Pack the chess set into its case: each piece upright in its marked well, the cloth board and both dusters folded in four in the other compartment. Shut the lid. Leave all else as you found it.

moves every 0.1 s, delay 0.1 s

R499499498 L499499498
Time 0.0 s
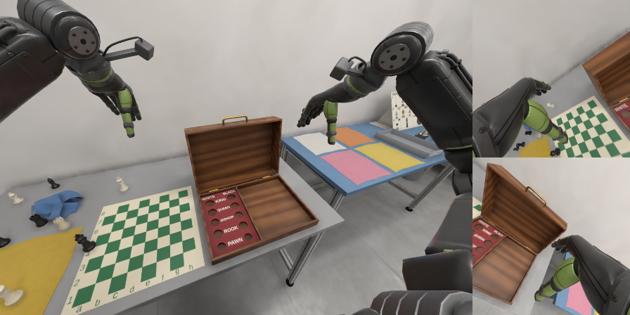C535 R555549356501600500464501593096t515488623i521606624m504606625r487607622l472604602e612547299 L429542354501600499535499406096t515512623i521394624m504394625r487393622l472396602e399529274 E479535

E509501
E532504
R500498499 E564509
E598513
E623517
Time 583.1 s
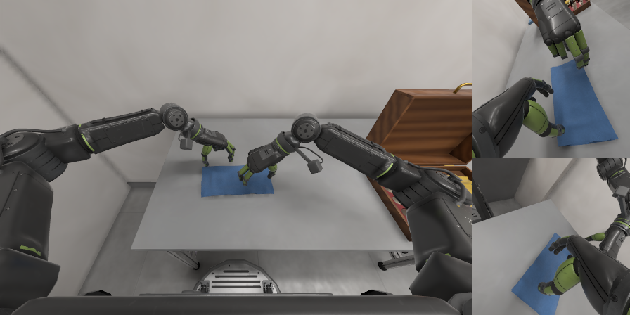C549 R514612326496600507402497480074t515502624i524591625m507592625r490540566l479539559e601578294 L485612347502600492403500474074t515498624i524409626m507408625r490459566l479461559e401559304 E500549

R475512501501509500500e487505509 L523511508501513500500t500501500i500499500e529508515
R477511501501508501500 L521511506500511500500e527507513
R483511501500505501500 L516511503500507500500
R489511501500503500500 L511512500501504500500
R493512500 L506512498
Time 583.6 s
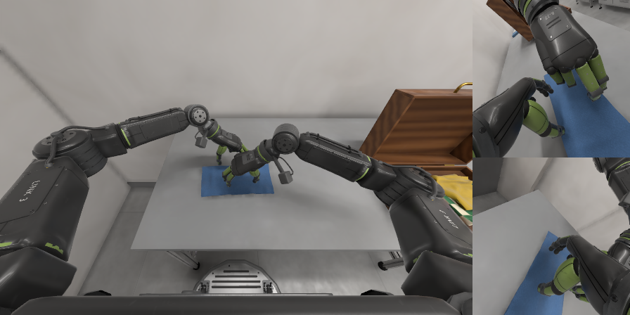C549 R502618327497600507400497493076t515501624i524592625m507592625r490540566l479539559e595581298 L496618350500600492400500493076t515499624i524408626m507408625r490459566l479461559e413563309 E500549

R495512500 L504511498
R496511500 L504511498
R497509500 L503510498
R498507500 L501507498
R499505500 L500505499
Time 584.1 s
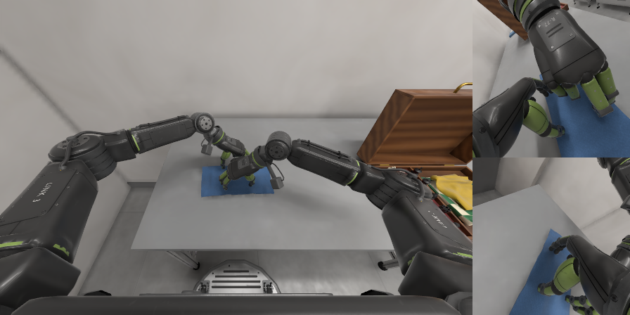C549 R500624327497600507400497494076t515501624i524592625m507592625r490540566l479539559e593584297 L498625350500600492400500493076t515499624i524408626m507408625r490459566l479461559e414566309 E500549

R500505499 L500504499
R500505499 L500504499
R500505499 L500504499
R500504499 L500504499
R500503499 L500503499
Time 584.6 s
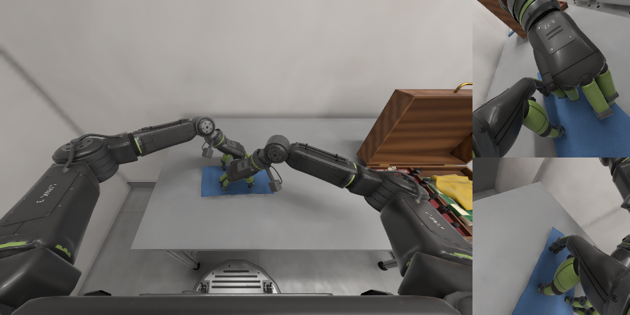C549 R500627327497600508400497494076t515501624i524592625m507592625r490540566l479539559e593585297 L498627350501600492400500493076t515499624i524408626m507408625r490459566l479461559e415568309 E500549

R500502499 L499503499
Rt501501501i499501500 Lm499499500
hold
Lm499498501
hold
Rt501503500i500499500m500498500 Lt500496500i500501500m500502501
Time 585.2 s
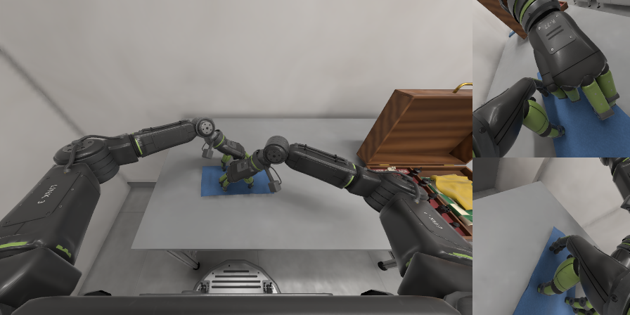C549 R500627328497600508400498494077t515500625i523593625m507592625r490540566l479539559e592585297 L498627350501600493400501493076t515499624i524408626m506408625r490459566l479461559e415568310 E500549

Rt501510500i500495500m500495500r500500498l500500499 Lt501490500i500504500m500505500r500500498l500499499
Rt501517501i500492501m499492500r500500497l500500497 Lt501484500i499507500m500508500r500500497l501500497
R501502499500500501500t501519500i500491500m499491499r500500497 Li499507500m500509500r500500497l501499497
Rt501516499i500492500m500492499r500500497l501501498 Lt500491500i500506500m500508500r500500497
Rt501509499m500495500r500500497l501501498 Li500504500m500506500r500500497l501499498
Ri500495499m500496500 Li500503500l500500498
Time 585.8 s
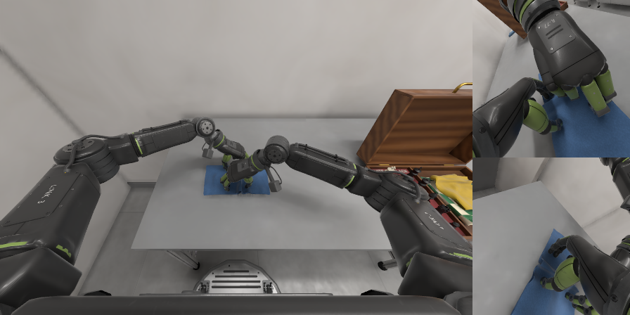C549 R500627328497600508400498494049t514517624i523582626m506581624r490540562l479540556e593585297 L498627350501600493400500493052t516484624i523417626m507418625r490459562l479460556e415568310 E500549

Rt501499500i500498500m500500501r499500500l501500500 Lt500501500i500501500m500501501r501500500l501500500
Rt501493500i500503500m500504501r500500502l500500502 Lt500505500i500497500m500497501r500500502l500500502
Rt501489500i500507500m500507500l500500503 Lt499508500i501495500m500494501r500500504l500500502
Rt501489500m500506500r500500502 Lt499508500r499499503l500500502
Rt501490500i501505500r500500502l500500502 Lt500507500i500496500m500494501r500500502l500500502
